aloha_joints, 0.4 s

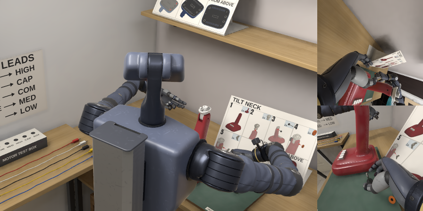R joints 60 27 -73 56 -55 68 148, 541 -67 64, -59 40 -70, 55 83 0, 27, tips 15 18 125, 15 76 126, 7 44 74, -10 41 67, -21 39 59. L joints 61 32 -32 37 107 -83 45, 678 244 225, -19 -98 1, -69 14 71, 42, tips 15 -18 124, 23 -75 125, 6 -75 125, -10 -40 66, -22 -39 60. Torso joints 655. Base. Camera -828 -550 1110, 75 46 -47, 54 -84 5
[1.059, 0.559, -0.552, 0.654, 1.870, -1.457, 0.783, 0.44, 0.015, -0.018, 0.124, 0.023, -0.075, 0.125, 0.006, -0.075, 0.125, -0.010, -0.040, 0.066, -0.022, -0.039, 0.060, 1.040, 0.477, -1.276, 0.980, -0.963, 1.189, 2.583, 0.28, 0.015, 0.018, 0.125, 0.015, 0.076, 0.126, 0.007, 0.044, 0.074, -0.010, 0.041, 0.067, -0.021, 0.039, 0.059, 0.655, 0.000, 0.000, 0.000]

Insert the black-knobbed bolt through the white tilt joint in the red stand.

[1.058, 0.560, -0.552, 0.655, 1.870, -1.457, 0.783, 0.44, 0.015, -0.018, 0.124, 0.023, -0.075, 0.125, 0.006, -0.076, 0.125, -0.011, -0.040, 0.066, -0.021, -0.039, 0.060, 1.004, 0.428, -1.276, 0.878, -0.959, 1.194, 2.502, 0.28, 0.015, 0.018, 0.125, 0.016, 0.076, 0.126, 0.007, 0.043, 0.074, -0.010, 0.041, 0.067, -0.021, 0.039, 0.059, 0.655, 0.000, 0.000, 0.000]
